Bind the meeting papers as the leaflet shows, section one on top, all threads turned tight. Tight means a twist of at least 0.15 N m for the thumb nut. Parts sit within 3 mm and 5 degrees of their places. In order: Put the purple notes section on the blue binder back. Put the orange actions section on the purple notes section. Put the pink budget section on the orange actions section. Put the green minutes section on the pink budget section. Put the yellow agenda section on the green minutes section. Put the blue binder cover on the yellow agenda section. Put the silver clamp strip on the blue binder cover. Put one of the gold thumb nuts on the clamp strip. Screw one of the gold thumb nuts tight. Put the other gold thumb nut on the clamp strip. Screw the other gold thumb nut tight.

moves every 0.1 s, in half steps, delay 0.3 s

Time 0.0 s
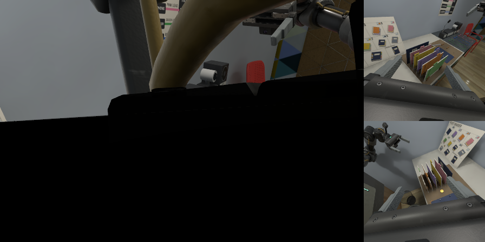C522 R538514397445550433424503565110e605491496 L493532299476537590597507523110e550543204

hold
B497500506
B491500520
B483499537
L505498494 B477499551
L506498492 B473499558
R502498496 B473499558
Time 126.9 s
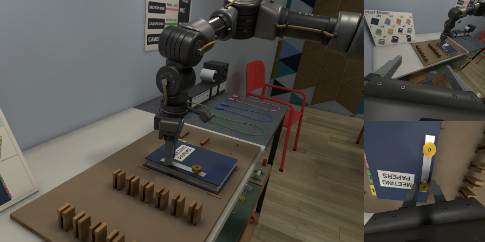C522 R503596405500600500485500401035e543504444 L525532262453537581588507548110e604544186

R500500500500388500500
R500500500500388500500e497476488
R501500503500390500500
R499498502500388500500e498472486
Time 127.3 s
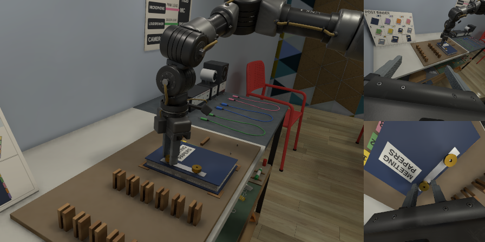C522 R503596405500600500552500415035e543500442 L525532262453537581588507548110e604544186

R500500500500388500500
R500498500500390500500e500490496
R502500501500390500500
R500500500500388500500e501502503
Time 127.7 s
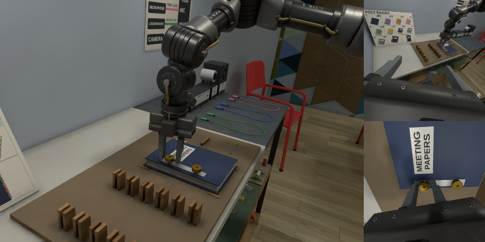C522 R503596405500600500598500479035e543495440 L525532262453537581588507548110e604544186

R500500500500388500500
R500500500500390500500e501502503
R500500500500388500500
R500500500500388500500e501502503
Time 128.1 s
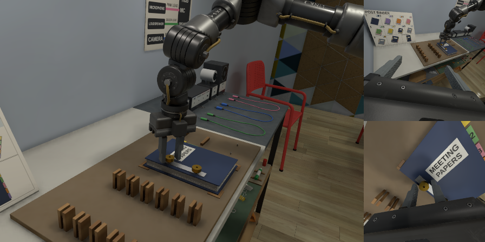C522 R503596405500600500583500555035e543493439 L525532262453537581588507548110e604544186

R500498500500388500500e500508504
R502500501500388500500
R500500500500390500500e500500500
R500500500500390500500e500500500
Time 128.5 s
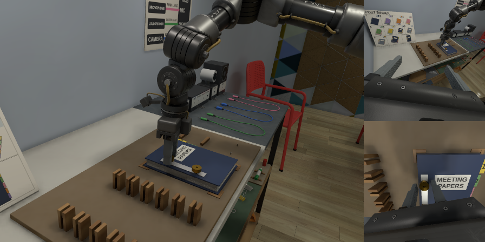C522 R503596405499600500518500598035e543493439 L525532262453537581588507548110e604544186

R500500500501390498500e498506499
R500500500500388500500
R500500500500388500500e500500500
R500500500500390500500
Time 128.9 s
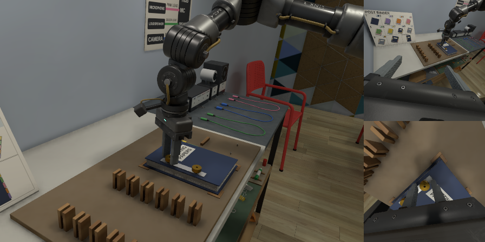C522 R503596405499600500450500587035e543493440 L525532262453537581588507548110e604544186

R502500501500390500500e500502500
R500498500500388500500e500500500
R500500500500388500500
R500500500501396498466
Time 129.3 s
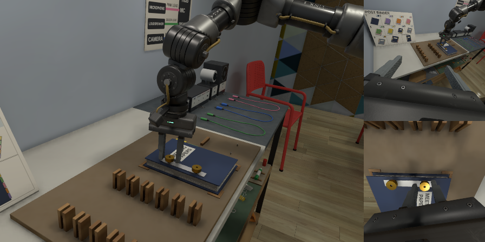C522 R503596405500600500401500515035e543493439 L525532262453537581588507548110e604544186

R502500501501428498500
R500500500500468500500
R500500500
hold
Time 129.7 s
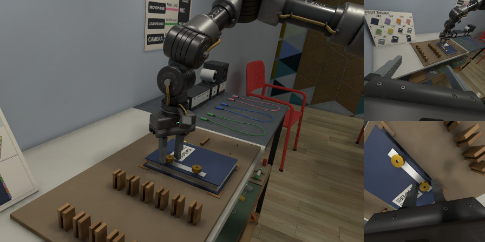C522 R503596405500600500420500440035e543491438 L525532262453537581588507548110e604544186

hold
hold
hold
hold
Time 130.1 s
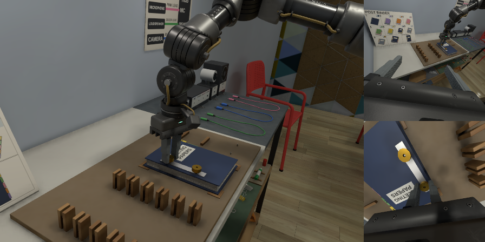C522 R503596405500600500429500429023e542490437 L525532262453537581588507548110e604544186

R499500502500544500500
R499500502500588500500
R499500502500610500500
R501500503500612500500
R502500501500612500500
R502500501500612500500
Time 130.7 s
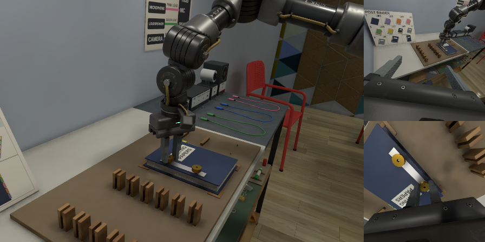C522 R503596405500600500412500453023e543492438 L525532262453537581588507548110e604544186

R502500501499612502500
R502500501500612500500
R504500502500610500500
R504500502500610500500e503516508
